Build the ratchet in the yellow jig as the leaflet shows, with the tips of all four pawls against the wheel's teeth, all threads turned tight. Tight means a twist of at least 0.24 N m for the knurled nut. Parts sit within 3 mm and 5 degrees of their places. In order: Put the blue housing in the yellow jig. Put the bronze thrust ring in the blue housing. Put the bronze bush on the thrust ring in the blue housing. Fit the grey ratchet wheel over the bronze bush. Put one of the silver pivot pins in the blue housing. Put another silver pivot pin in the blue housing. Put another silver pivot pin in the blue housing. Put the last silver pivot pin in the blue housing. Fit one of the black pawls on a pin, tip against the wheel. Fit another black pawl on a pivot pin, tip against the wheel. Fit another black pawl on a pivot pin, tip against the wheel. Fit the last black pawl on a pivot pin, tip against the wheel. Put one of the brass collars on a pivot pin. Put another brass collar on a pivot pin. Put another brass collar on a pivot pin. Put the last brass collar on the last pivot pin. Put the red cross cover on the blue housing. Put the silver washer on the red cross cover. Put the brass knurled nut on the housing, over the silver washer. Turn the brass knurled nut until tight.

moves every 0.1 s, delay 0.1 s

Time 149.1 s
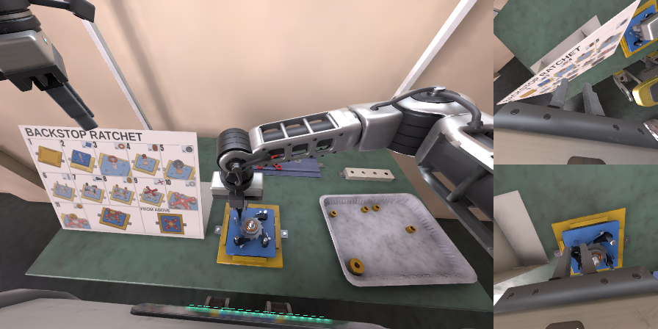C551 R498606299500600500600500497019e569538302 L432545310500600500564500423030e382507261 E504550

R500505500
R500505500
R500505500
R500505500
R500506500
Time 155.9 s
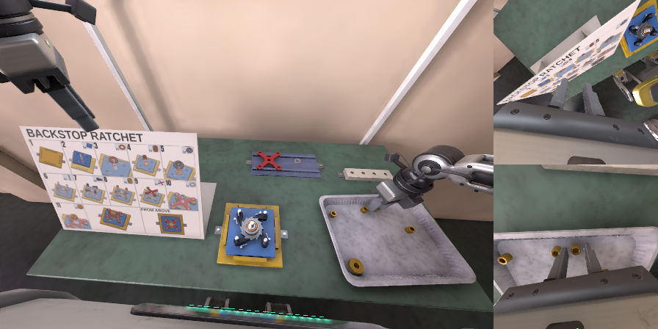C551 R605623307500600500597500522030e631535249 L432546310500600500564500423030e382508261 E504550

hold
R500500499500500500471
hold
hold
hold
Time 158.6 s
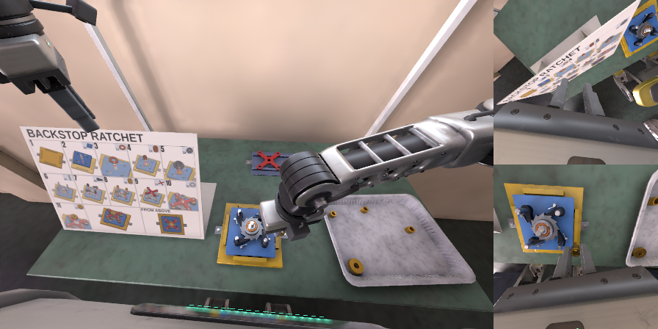C551 R522602281501600500597499522017e591537296 L432546310499600500564500423030e382508261 E504550

R489510497
hold
hold
hold
hold
hold
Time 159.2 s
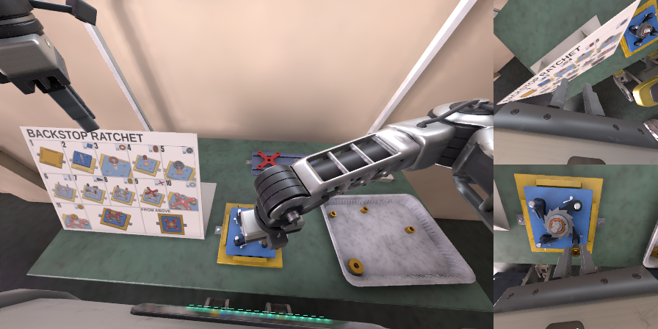C551 R515606279500600500597500522017e584541298 L432546310500600500564500423030e382508261 E504550

hold
R500501500
R500503500
R499505500
R499506500
R500506500
R501506500
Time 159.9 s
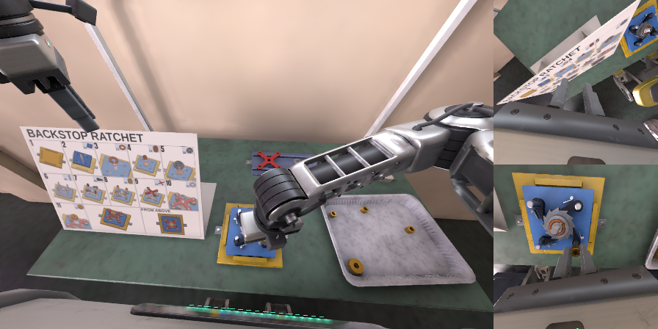C551 R515608279500600500597500522017e583542298 L432546310500600500564500423030e382508261 E504550

R500505500
R500505500
R500505500
R500506500
R500506500
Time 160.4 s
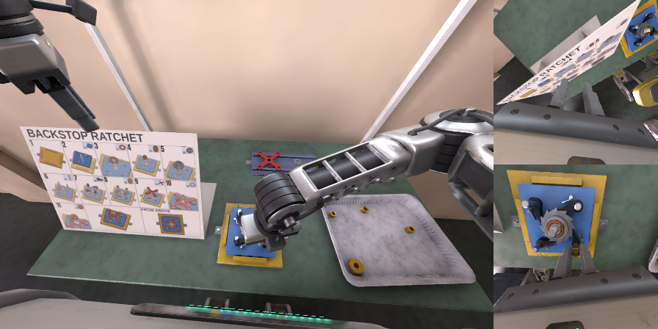C551 R515611279500600500597500522017e583544298 L432546310500600500564500423030e382508261 E504550

R500505500
R500505500
R500506500
R500504500
hold
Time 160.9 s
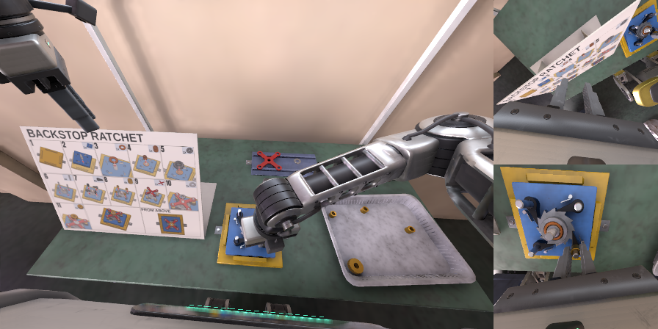C551 R515615279500600500598500522017e583546298 L432546310500600500564500423030e382508261 E504550

R500501500
Re499497501
hold
hold
R500501500500500500510
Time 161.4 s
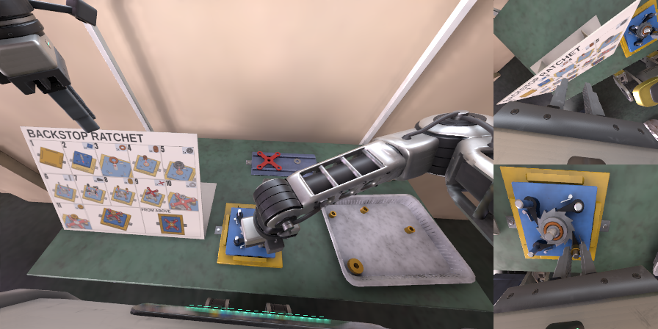C551 R515615279500600500597500522017e583545298 L432546310500600500564500423030e382508261 E504550

hold
hold
hold
R500492500
R500479500
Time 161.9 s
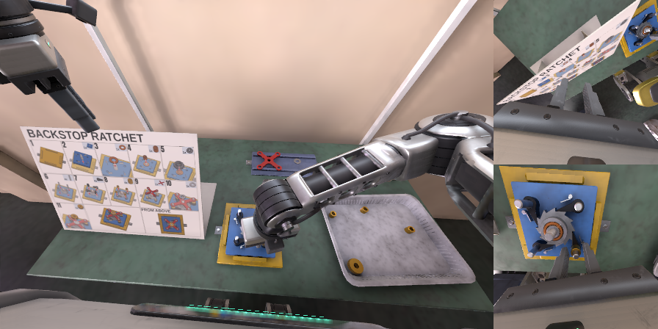C551 R515615279500600500597500522027e583545298 L432546310500600500564500423030e382508261 E504550

R505472502
R515474504
R528481507
R542489512
R550495514
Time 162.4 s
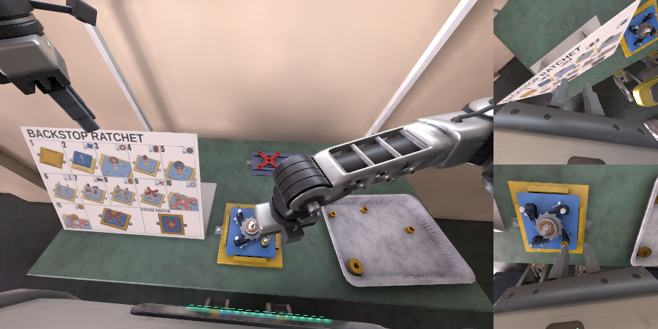C551 R524602282500600500597500522027e591538296 L432546310500600500564500423030e382508261 E504550

R553498514
R552500514
R552500513e541491454
R553500511e535490452
R554500510
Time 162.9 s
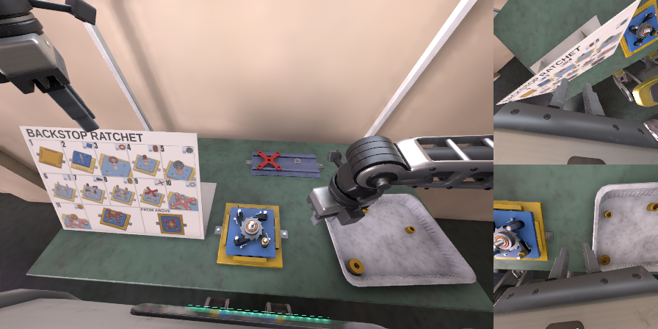C551 R552601289500600500597500522027e619532274 L432546310500600500564500423030e382508261 E504550

R554500508
R554500506
R554500504
R554500502
R554500499500500499503
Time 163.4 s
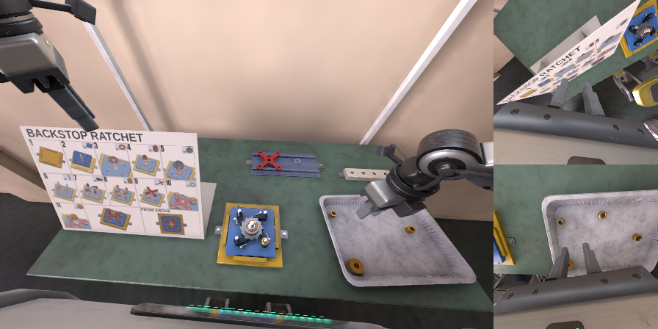C551 R582601293500600500598500522027e632530246 L432546310500600500564500423030e382508261 E504550

R554501498
R554503497
R553507496
R548515496
R540526497
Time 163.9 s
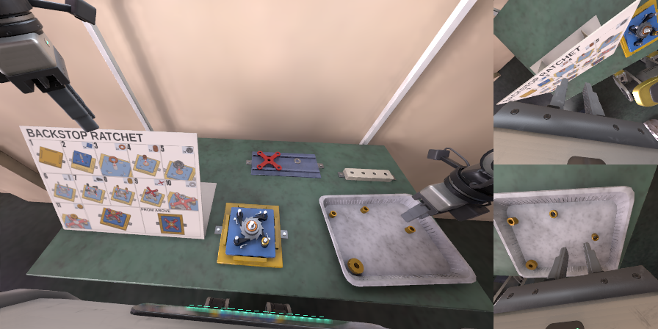C551 R611603292500600500598500522030e634531227 L432546310500600500564500423030e382508261 E504550

R528531497
R514529499
R505520500
R501509500
hold
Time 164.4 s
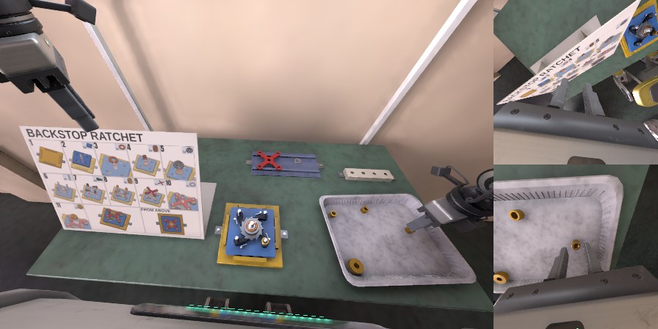C551 R622617291500600500598500522030e634531227 L432546310500600500564500423030e382508261 E504550

hold
hold
hold
R500506500
R500513500
R500515499
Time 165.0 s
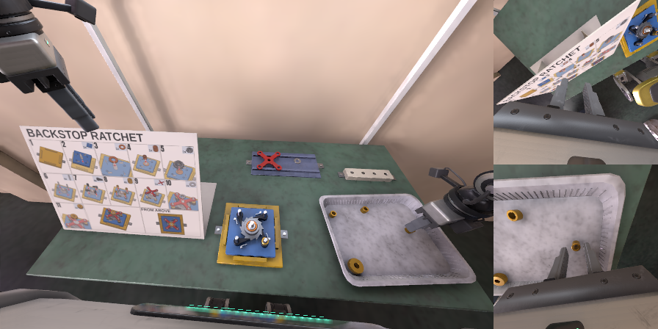C551 R622619291500600500598500522030e634531228 L432546310500600500564500423030e382508261 E504550

R500512499500500501500
R500507499
hold
hold
R500500500500500500470
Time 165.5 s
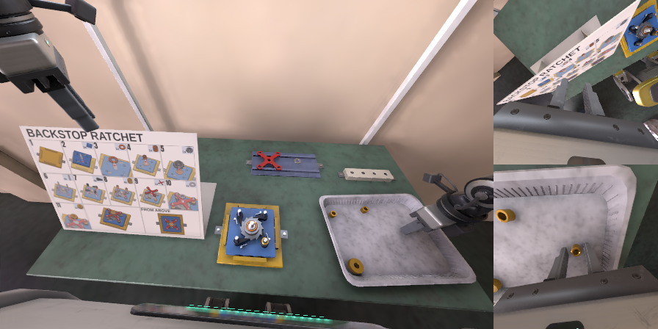C551 R622623291500600500598500522030e634532230 L432546310500600500564500423030e382508261 E504550

hold
hold
hold
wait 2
R500485501
R498470501
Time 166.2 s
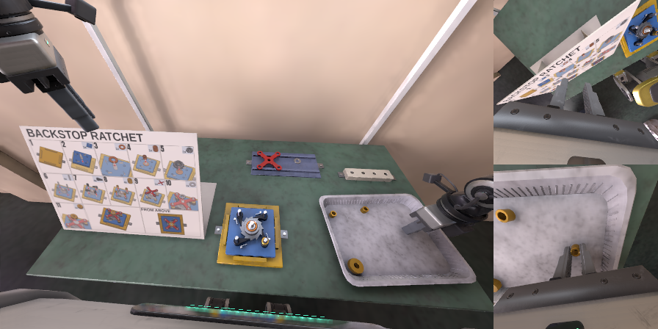C551 R621623291500600500597500522017e634532230 L432546310500600500564500423030e382508261 E504550

R489461501500499500500
R479460501
R467468503
R456478504499499500500
R449488505
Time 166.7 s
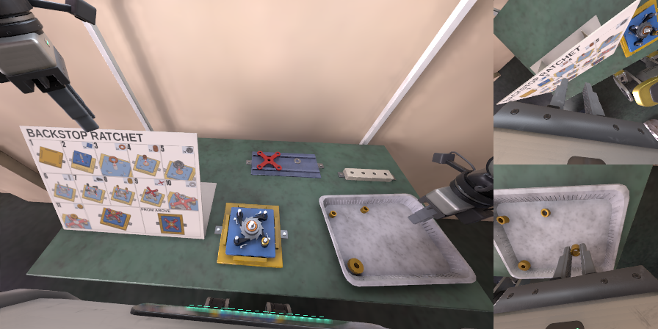C551 R610604292500600500597500523017e634530225 L432546310500600500564500423030e382508261 E504550

R447495505500499500500
R447499504e498498536 Le500500500
R446500504500499501500
R447499503
R446501500500499501500
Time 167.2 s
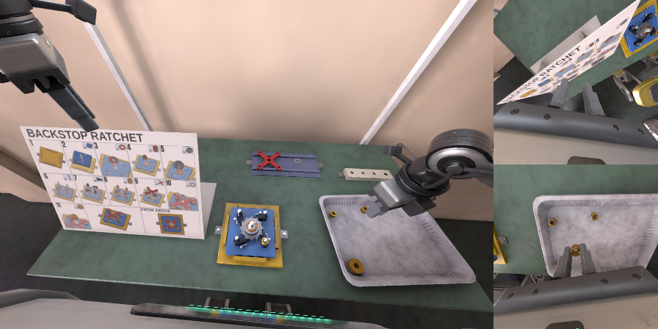C551 R581601294500600500597500525017e633530243 L432546310499600500564501423030e382508261 E504550

R446500500
R446500498500499500500e477499553
R446500496
R446500495500499501500
R447500492500499501500
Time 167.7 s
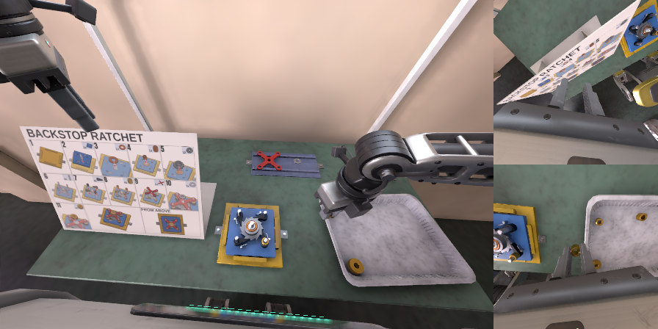C551 R552602292500600500596500527017e621531271 L432546310499600500564501423030e382508261 E504550

R447500491
R447500490500499500500e453505541
R447500489e450505536
R448499488500499501500e447507529
R448500487500499501500e444508524
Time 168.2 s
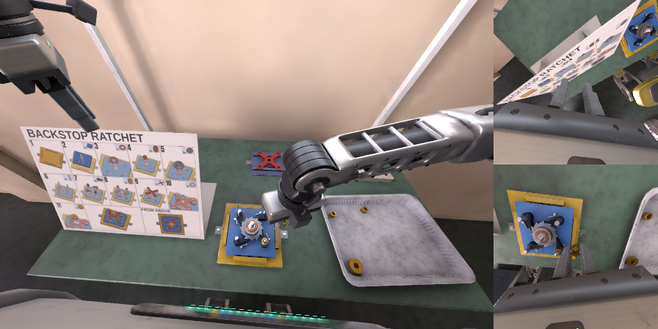C551 R523602286500600500596500529017e596535294 L432546310499600500564501423030e382508261 E504550

R448502487500499501500e443508519
R451504488e446508513
R463508491500499500500
R477513494
R490509498
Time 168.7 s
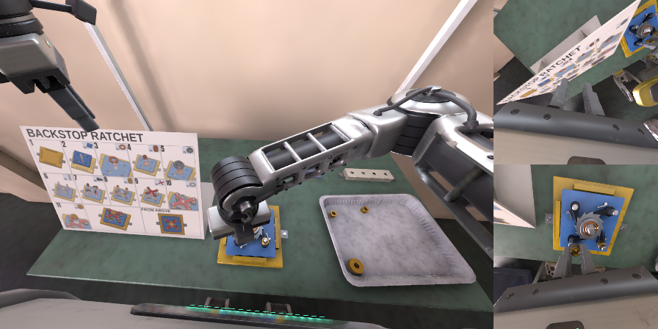C551 R499604280500600500595500530017e568538303 L432546310500600500564500423030e382508261 E504550

R498503500
hold
hold
R500500500
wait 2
R500501500
R499503500
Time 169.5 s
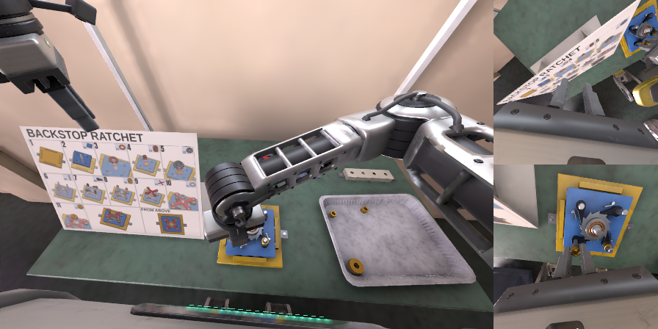C551 R497606280500600500595500530017e565540303 L432546310500600500564500423030e382508261 E504550

R499505500
R500506500
R500506500500500501500
R500505500
R500505500
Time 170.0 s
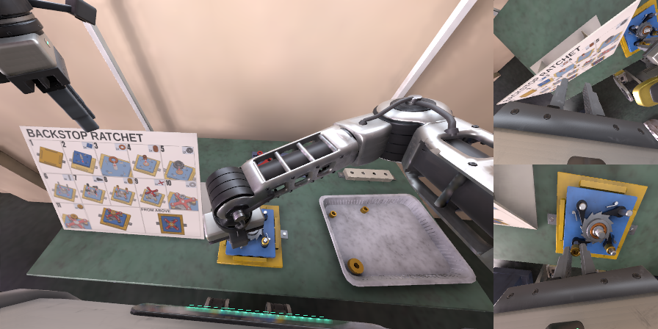C551 R497609280499600500595501530017e565542302 L432546310500600500564500423030e382508261 E504550

R500505500
R500505500
R500506500
R500506500
R500505500
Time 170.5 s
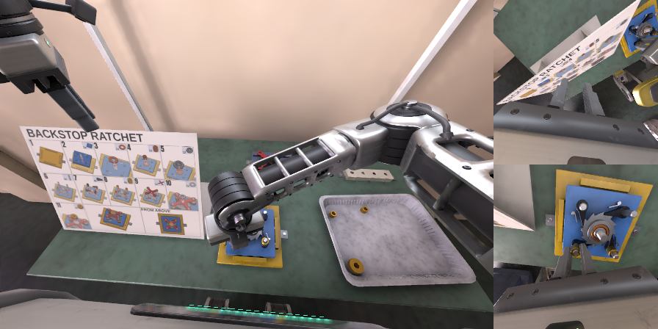C551 R497612280499600500595501530017e565543302 L432546310500600500564500423030e382508261 E504550

R500505500
R500505500
R500504500
hold
hold
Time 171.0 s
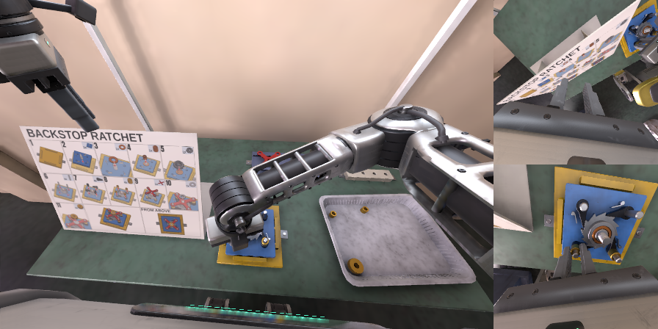C551 R497614280499600500595501530017e565545302 L432546310500600500564500423030e382508261 E504550

hold
R500500500500500500510
hold
hold
hold
R500493500
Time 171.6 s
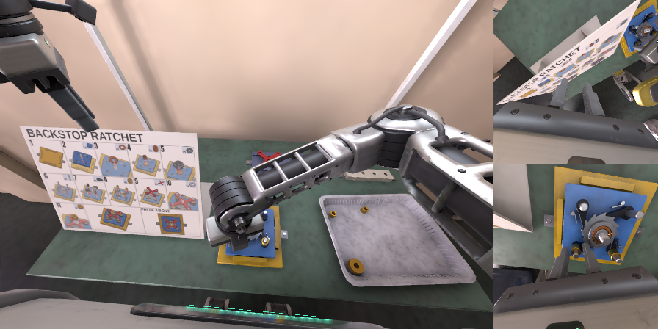C551 R497614280499600500595501530027e565545302 L432546310500600500564500423030e382508261 E504550

R500481500
R504473501
R512474503
R525481506
R539488510
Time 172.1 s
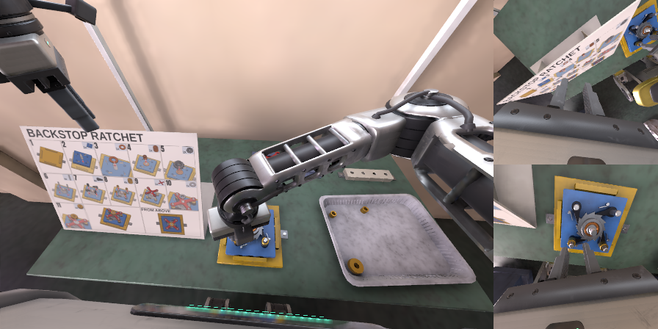C551 R500603281499600500595501530027e568540302 L432546310500600500564500423030e382508261 E504550

R548494512
R550498513
R550500513
R550500513500500499500e549491472
R550500513e547489468
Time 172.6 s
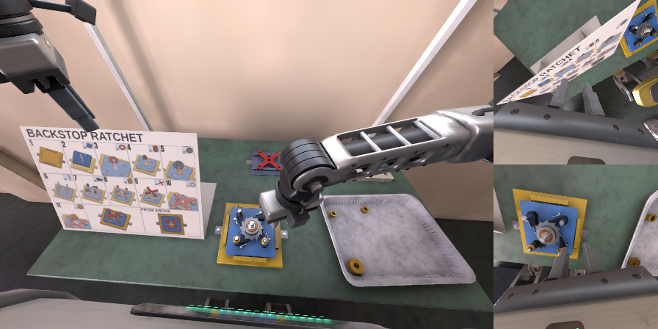C551 R526601288499600500595501530027e595535294 L432546310500600500564500423030e382508261 E504550

R550500512
R550500513500500500503
R550501513
R550501513500500499500
R550500513
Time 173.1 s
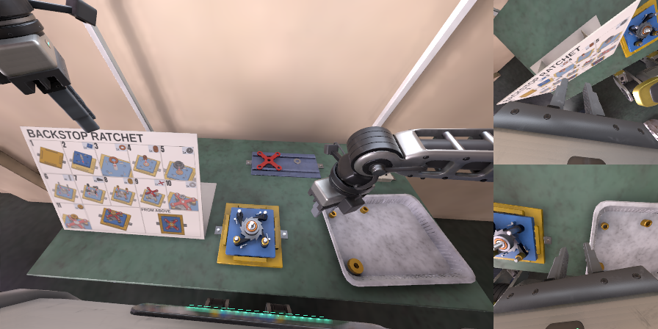C551 R554601295499600500595501530030e619531274 L432546310500600500564500423030e382508261 E504550

R550500512
R550500513
R549503513
R548508512
R543517511
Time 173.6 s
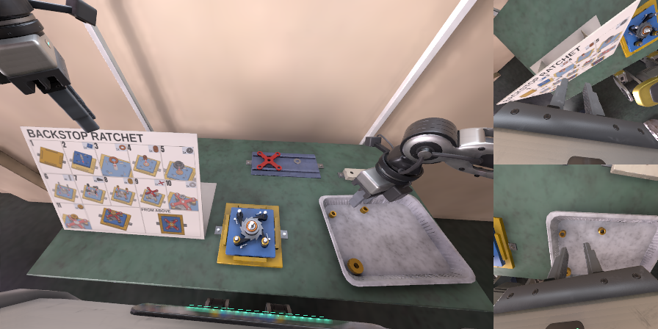C551 R581602302499600500595501530030e630531253 L432546310500600500564500423030e382508261 E504550

R536526509
R525530506e500504500
R513528503e499501505
R504519502e498502506
hold
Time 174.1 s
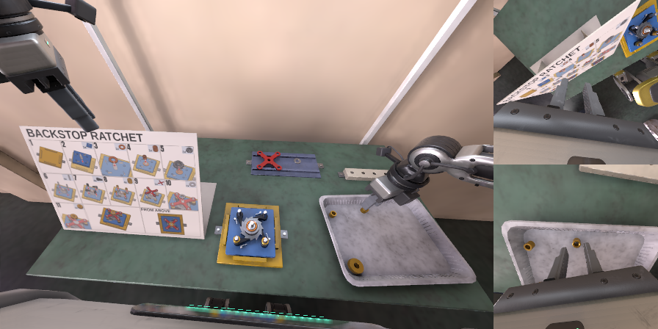C551 R595616306500600500595501530030e631532250 L432546310500600500564500423030e382508261 E504550

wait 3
R500500500
hold
hold
R500507500
R501514499
